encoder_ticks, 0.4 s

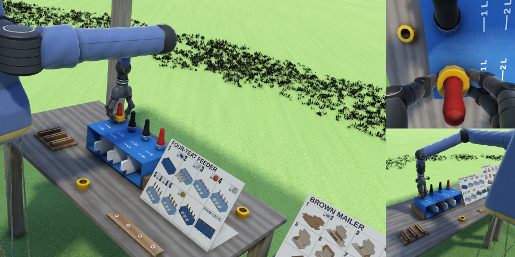R joints 91 14 -113 83 -68 3 -2, 823 6 188, 1 0 -100, -94 33 -1, 49, tips 0 -34 176, 15 38 178, -15 37 178. Torso joints 884. Base. Camera -664 -1280 1093, 79 45 -43, 55 -83 14
3086,2212,767,2992,1278,2084,2030,49,0,-34,176,15,38,178,-15,37,178,884,0,0,2048

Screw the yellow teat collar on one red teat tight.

3044,2226,841,2980,1215,2044,2537,34,0,-20,173,15,28,176,-15,25,175,883,0,0,2048
